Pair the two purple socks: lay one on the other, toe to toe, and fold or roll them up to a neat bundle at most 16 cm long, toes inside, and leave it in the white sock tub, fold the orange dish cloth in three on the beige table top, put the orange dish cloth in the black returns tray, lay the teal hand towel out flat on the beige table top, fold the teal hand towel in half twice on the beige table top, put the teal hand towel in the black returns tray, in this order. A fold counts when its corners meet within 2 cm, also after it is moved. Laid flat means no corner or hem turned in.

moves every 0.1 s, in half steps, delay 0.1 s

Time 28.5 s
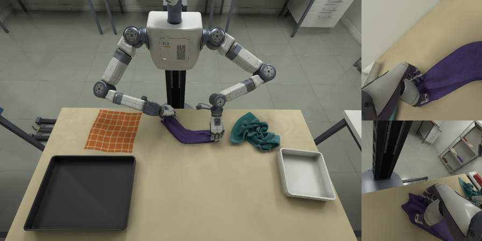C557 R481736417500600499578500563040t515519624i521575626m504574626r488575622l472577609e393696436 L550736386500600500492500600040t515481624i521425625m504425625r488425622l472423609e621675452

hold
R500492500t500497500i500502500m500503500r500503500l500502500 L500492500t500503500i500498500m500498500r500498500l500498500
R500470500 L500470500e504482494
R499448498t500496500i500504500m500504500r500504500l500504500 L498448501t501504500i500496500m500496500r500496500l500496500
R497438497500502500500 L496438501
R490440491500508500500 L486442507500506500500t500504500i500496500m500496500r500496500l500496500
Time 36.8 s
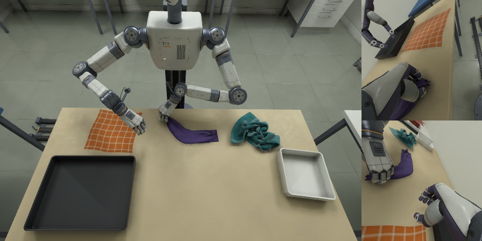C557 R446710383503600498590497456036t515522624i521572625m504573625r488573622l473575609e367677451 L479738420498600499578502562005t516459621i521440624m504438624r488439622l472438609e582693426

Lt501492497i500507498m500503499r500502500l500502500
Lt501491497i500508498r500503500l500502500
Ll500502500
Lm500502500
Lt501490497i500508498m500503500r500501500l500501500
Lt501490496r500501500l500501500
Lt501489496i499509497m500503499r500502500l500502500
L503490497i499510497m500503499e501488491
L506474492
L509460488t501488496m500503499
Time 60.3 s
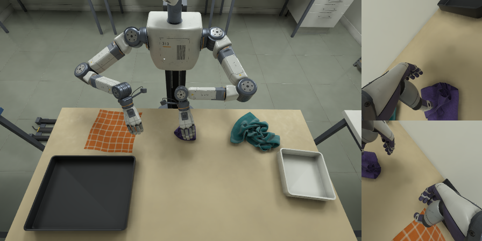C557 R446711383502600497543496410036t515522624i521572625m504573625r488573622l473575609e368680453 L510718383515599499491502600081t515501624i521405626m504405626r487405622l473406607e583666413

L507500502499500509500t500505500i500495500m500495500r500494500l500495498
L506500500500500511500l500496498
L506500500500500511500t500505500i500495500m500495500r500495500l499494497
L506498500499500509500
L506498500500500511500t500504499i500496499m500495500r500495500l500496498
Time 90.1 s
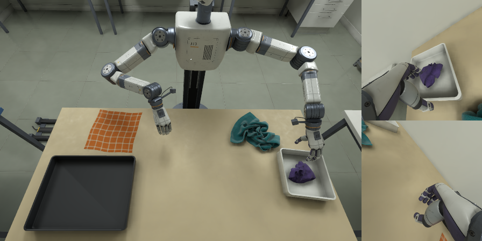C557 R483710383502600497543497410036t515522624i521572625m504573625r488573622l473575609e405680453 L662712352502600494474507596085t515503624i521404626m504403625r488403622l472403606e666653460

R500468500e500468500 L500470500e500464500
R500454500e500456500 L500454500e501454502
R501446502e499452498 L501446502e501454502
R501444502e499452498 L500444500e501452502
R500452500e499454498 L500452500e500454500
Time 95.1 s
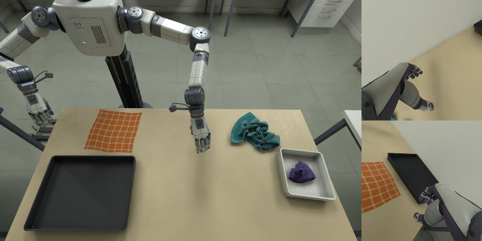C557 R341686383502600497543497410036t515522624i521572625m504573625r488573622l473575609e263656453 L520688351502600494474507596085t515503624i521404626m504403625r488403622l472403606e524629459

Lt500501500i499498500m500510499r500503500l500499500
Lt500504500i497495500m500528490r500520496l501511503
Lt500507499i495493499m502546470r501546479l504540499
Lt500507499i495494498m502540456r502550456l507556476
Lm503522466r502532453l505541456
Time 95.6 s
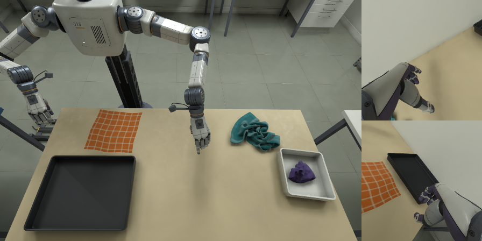C557 R341686383502600497543497410036t515522624i521572625m504573625r488573622l473575609e263656453 L520688351502600494474507596074t515509624i517397625m504444604r488440609l475433608e524629459

Lm501506484r501510468l502516459
Lm500502493r501501488l500500480
Lm500500495r500500496l501500495
Ll501500498
hold
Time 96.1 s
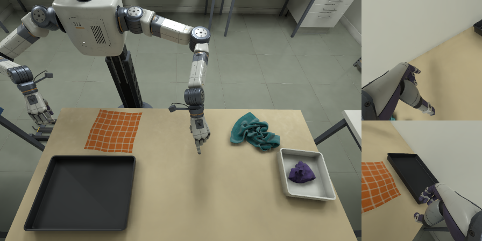C557 R341686383502600497543497410036t515522624i521572625m504573625r488573622l473575609e263656453 L520688351502600494474507596071t515512623i515396624m506456575r490460567l479462563e524629459

Ll500500498
Rt500498501i500503501m500498499 Ll500500498
Rt500490502i499513502m500487492r500493497l500497499
Rt500479501i497522501m501473473r501474482l503481494
Rt500476500i495524499m502474462r502467460l506469478 Ll500500499
Rt500477498i495520497m502488465r502478454l506469458
Rt500486497m501499479r501494466l504486460
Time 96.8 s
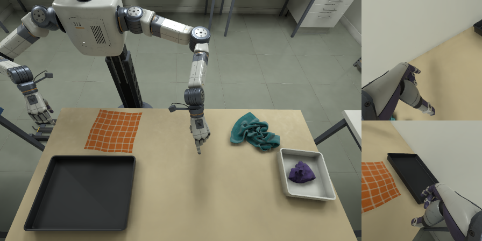C557 R341686383502600497543497410053t515502626i518594627m505546598r489546601l475554601e263656453 L520688351502600494474507596071t515512623i515396624m506456574r490460566l479461560e524629459

Ri499505498m500500489r501500488l501497478
Rr500500498l500500494
Rm500499497r500500498l500500498
Rr500500498l500500498
Rr500500498
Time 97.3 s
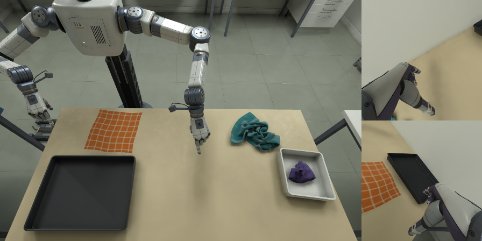C557 R341686383502600497543497410070t515488623i515603625m506544575r490539568l479539562e263656453 L520688351502600494474507596071t515512623i515396624m506456574r490460566l478461560e524629459

Rr500501499l500500498
hold
Rt500502501i500499501 Lt500498501i500501501
R506508498500504500500t500508502i500497501r500500499 L480508503500502500500t500493502i500503501
R516522492500508500500t500513503i500491502m500500498r500500498l500501498 L449520507500506500500t500486503i500510502m500500498r500499498l501499498
R523532488500512500500t500506501i500496501m500500501r500500499l500501500 L427530509502508499500t501494501i500505501m500501500r500500499l501500500
R523534486500512500500t500502501i500497501m500499500 L420534509503508501500t501498501i500504501
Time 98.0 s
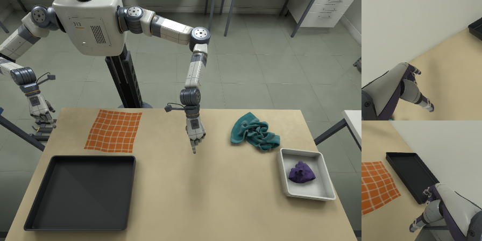C557 R343689382502600497539496408058t515497625i515597626m506544573r490540565l478539559e264658452 L513690352502600494477507597058t515503625i515403626m506456573r490460565l479461559e524629459

R523534486500514500500t500505501i500493501m500500498r500500498l501500499 L419534509503508501500t500495501i500506501m500500498r500500498l500500499
R523534488501514502500t500500499i500498499m500501500r500500501l501499500 L419534511501508502500t500500499i500502499m500499500r500500501l500500501
R524534490501512502500t500503498m500500501 L421530511500508500500t500497499m500500501r500500501l500500501
R525534487500512500500t500498498i500502498l500500501 L419532511502510499500t500502498i500499499l500500501
R525534487500514500500t500502499i500497499 L419532509503510501500t500499499i500504500e486512473
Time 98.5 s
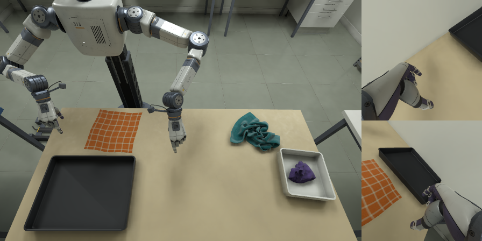C557 R349698378501600497528497404053t515501625i515594626m506543574r490540566l479539559e272666448 L492699355501600495484505599053t515499625i515406625m506457574r490460566l479461560e523633456

R523532488500514500500t500502500i500498500 L422534508503508501500t500498499i500505500
R523532488500512500500t500510501i500492501m500500499r500500499l500500499 L420532509500508500500t500495500i500504500
R523534488500512500500t500506500i500494500m500501500r499500500l501500500 L419534511502508499500t500495500i500504500
R523534488500514500500r500500501l501500500 L421530511503508501500t500494500i500505500
R523534488500514500500t500502500i500496500r500500501l500500501 L421532511503510501500t500495500
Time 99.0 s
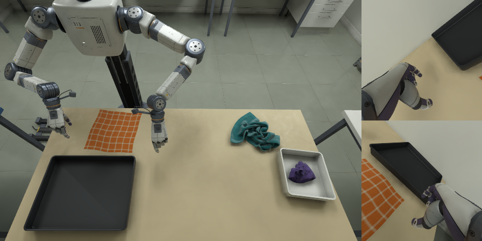C557 R355707375501600498516498401042t515508625i515586625m506544574r490540566l479539559e280673445 L471708357501600496492504600045t515495624i515413626m506457575r490460566l478461560e518638449

R525534487500512500500t500504500i500496500 L421532511500510500500t500495500i500504500e474522467
R525534487500512500500i500495500 L419534511500508500500t500499500i500501500e471524466
R523532488500512500500t500503500i500496500 L420532509500508500500t500494500i500507500m500500499r500500499l501500499e469526466
R523534488501514502500t500503500i500496500 L420532509503508501500t500496500i500505500m500499500r500499500l501500500e464528464
R523532488501514502500t500503500i500496500 L423532510503508501500t500496500i500505500r500499500
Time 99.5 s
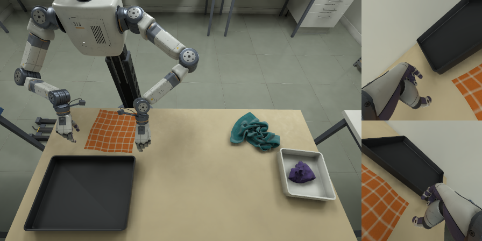C557 R362716372500600498504498400035t515512625i515580625m506544574r490540566l479539560e290679442 L450716360500600497500503600035t515488624i515420626m506457574r490460566l479461559e511644440

R525534487500512500500t500504500i500496500 L421534511502508499500t500497500i500504500r500500501
R523534488500512500500t500504500i500496500 L421532511502510499500t500496500i500505500
R523532488500512500500t500504500i500497500 L420530509500510500500t500496500
R516524490500510500500t500504500 L441524508500506500500t500496500
R507512495i500496500m500499500r500500499l500500499 L472512504i500504499m500501499r500500499
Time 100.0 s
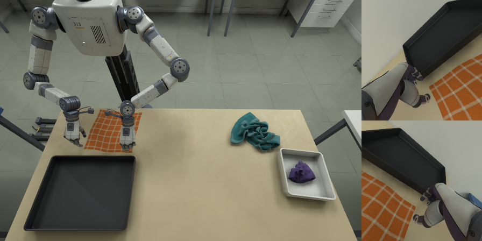C557 R368725368500600499493499400027t515517625i515574625m506544574r490540566l479539560e300684441 L429724363500600499508501600026t515482624i515426626m506456574r490460567l479461560e501653432

Rt501510498i501489498m500499497r500500497l500500498 Lt500491499i500510498m500501497r500500497l500500498
Rt500504499i500496499m500500499r500500499l500500499 Lt500497500i500503500m500501500r500500499l500500499
Rt500499500i500504500m500500501r500500501l501500501 Lt500501500i500496501m500500501r500500501l500500501
R500500500i499507501 Ll500500501
R500504500m500500501 L500504500
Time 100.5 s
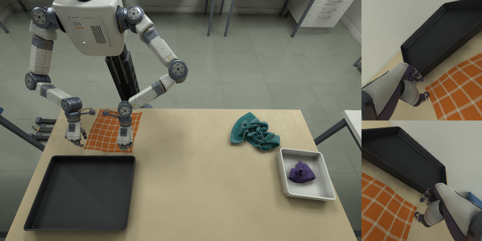C557 R368725368500600499492499400020t515522624i516571625m506543574r490540566l479539559e301685441 L428725363500600499508501600021t515478624i516429625m506457574r490460566l479461559e498654431

R503522501e500500500 L503520501e497502499
R503538501 L505538502
R503544501 L506546500
R503544501 L504546501500502500500
R501540502 L500540500
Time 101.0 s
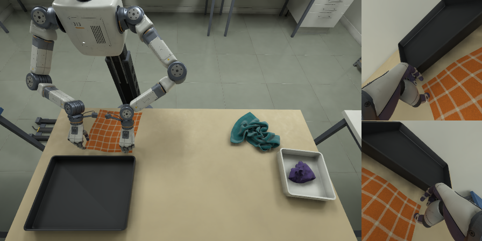C557 R369733368500600499492499400023t515520624i515573625m506543574r490540566l479539560e302686441 L429733363500600499508501600023t515480624i516427626m506457574r490460566l479461560e497657431

R500534500 L500534500
R500520500 L500520500
R500514500 L503514501
R499516498
hold
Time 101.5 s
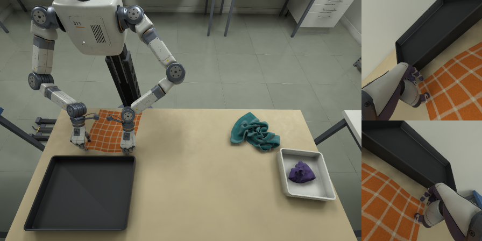C557 R369737368500600498492498400023t514521624i515573625m506543574r490540566l479539560e303687443 L429737363500600499509501600023t515479624i516427626m506457574r490460566l479461560e496659432

Rt502500501
R498514501500502500500 Lt500500501
Lt501500501
hold
Rt502500500 Li500501500
R498516501t502507499i501493499m500500499r500500499l500500499 L503514501t501494500i500507499m500500499r500500499l500500499
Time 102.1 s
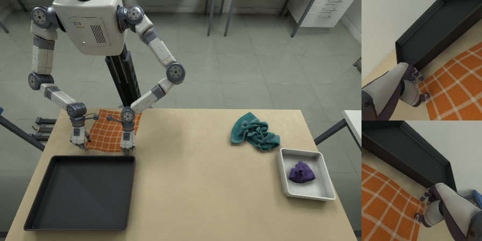C557 R369737368501600499491499400022t514521624i515573625m506543574r490540566l479539560e303687443 L429737363500600499509501600023t515480624i516427626m506457574r490460566l479461560e496659431

R499516503t501504500i500496500m500501500r500500499 L503514503t500496500i499504500m500499500r500500499l501500500
R499514504t502502500i500499500m500501500 L504514505t501490498i501509498m500500499l500500499
R499514503t502509499i500493499m500500498r500500498l500500499 L503514503t501496500i500502500m500500501r500500501l500500501
R499514503t503520495i502480494m500500497r500500497l500500497 L503514501t501493499i501507499m500501500r500499500l500499500
R499514503t504529491i504472490m500500497r500500497 L503512501t502484496i502516495m500500497r500500498l501499498
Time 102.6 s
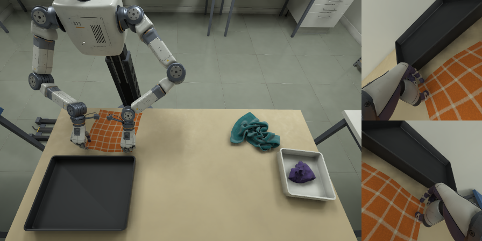C557 R369737370501600499491499400013t514527623i516566624m506544573r490540564l479539559e303688443 L429737364500600499509501600013t515474623i516434625m506457574r490460566l478461559e496660432

R499512503t503525491i503478491m500500497r500500497l501501497 L503512503t503472490i504527489m500500497r500500497
Rt502517494i503485494m500500497r500500497 L503510503t503475491i503522490m500500497r500500497l501500497
R498508501m500500497r500500497l501501498 Lt502484494i502514494m500500497r500500497
Rt502513496i502488496m500500497r500500497l500500498 Lt501488496i500512496m500500497r500500497l500500498
R498508501t500508498i499492498m500500497l500500498 Lt501491498i499509497m500500497r500500497l500500498
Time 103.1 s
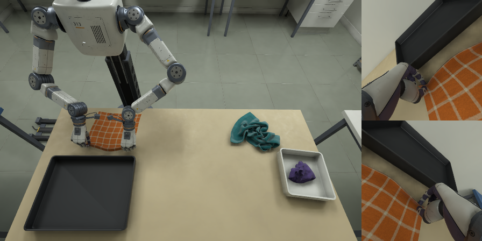C557 R369738370501600498491498400000t516540621i520555622m506544568r490540560l479540554e303688444 L429738365500600499509501600000t515461621i518446622m506457569r490460562l479460556e497660433

Rt500504499i498496499m500500497r500501498l500500498 Lt502494499i501506499m500500497r500500497l500500498
Rt501501501i499499501m500500497r500501498l500501498 Lt501498500i500503500m500500497l500499498
R496510501501500502500t501499501i499501501m500501498 Lt501500501i500501501m500500497r500499497l500499498
Rt501497502i500502501m500501500r499502500l500501500 Lt501502501i500499501m500499498r500499498
Rm500500502r499501501l500500502 Lt501502501i500498501m500499500r499498500
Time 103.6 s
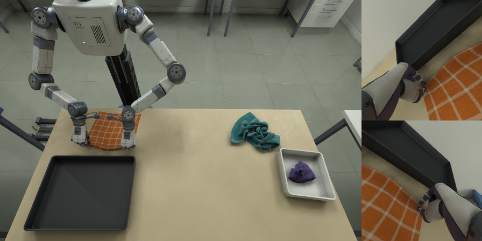C557 R369738370500600498491498400000t515540622i516556624m507545564r490541557l478541551e303688444 L429738365500600498509502600000t514462622i517446624m506457564r490459558l479459553e497660433

Rt500496502r500500502 Lt501502501m500500502r500499501l500500501
R498510501i499502501m500500502l501499502 L501508502t501503501i499498501r500500502
R499508504t500494502i499504501m500499508r500498505l501499504 L501506504500500500500t501505502i499494502m500500506r500501507l501502504
R498508507500500500500t500497501i499501500m500499508r500499507l501498506 L502506506t500502501i499498500m500500508r500501507l501502506
R498508507t501503500i501495499m500500504r500500504l500499503 L503506508t501497500i501503499m500500505r500500503l500501504
R498508507t501508497i502489496m500500497r500501498l500500499 L503506508t501492498i501509497m500500498r500499498l500499499
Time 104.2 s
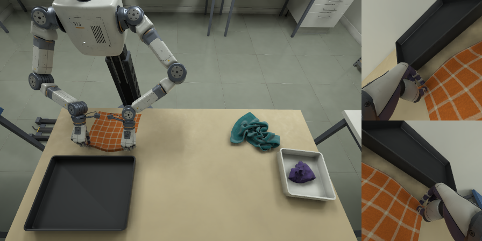C557 R369737371500600498491498400000t516540622i516559624m507543573r490540564l479539558e302688445 L429737366500600498509502600000t515462623i516444624m507457572r490459564l479461558e497660433

R500506506t501510496i502487495m500500497r500500497 L503506508t501489496i502513495m500500497r500500497l501500497
R501506508t501510496i502487495m500500497r500500497l501501498 L503506508500500500500t501489496m500500497r500500497l501499498
R501506508m500500497r500500497l501501498 L503506508i502513495m500500497r500500497l501499498
R498506507500500500500l501501498 Lm500500497l500500498
Rm500500497r500501497l500500498 L501504504m500500497r500500497l500500498
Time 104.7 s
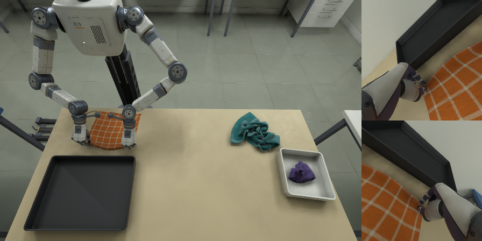C557 R369738372501600497491497400000t515542622i516557624m507544568r490541560l479540555e302689445 L429737367500600497509503600000t515460623i516446624m507456568r490459560l479460554e498660434

R499496504501500502500m500500497l500500498 L502496506t501488496m500500497l500500498
R500482511m500500497r500501498l500500498 L502482512m500500497r500499497l500499498e511486500
R500468513r499501498l500501498 L503468514m500499498
R501460515m500501498e489490493 L501460515i502514495m500499498l500499499
R500470511r500501499 L500470511r499499499l500499499
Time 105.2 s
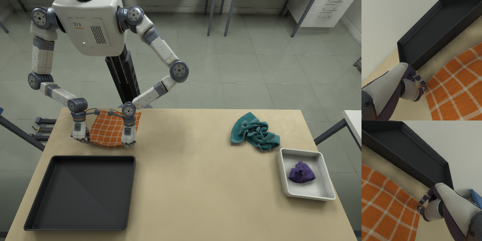C557 R369733375500600497491497400000t516542622i516557624m507544564r490542557l478541552e301689446 L429733369500600498509502600000t515460623i516446624m507456564r490458557l479459552e500658435

Rr500501499 L499486504t501487495
Li503514494
R502500499
Lt501486495
hold
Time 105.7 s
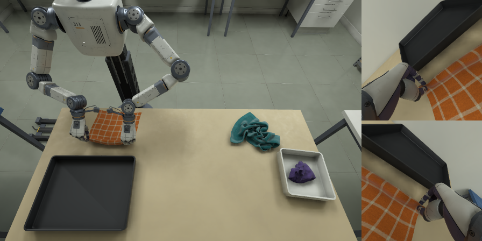C557 R369730376500600498491498400000t516542622i516557624m507545563r490543556l478541551e300687445 L429730370500600498509502600000t516461623i518446625m507455563r490457556l478458551e501656435

hold
hold
hold
R502492518485500501500 L503494520485498501500
R504484537471498502500 L506484542471496502500
R505482551463496502500 L509482556463496502500
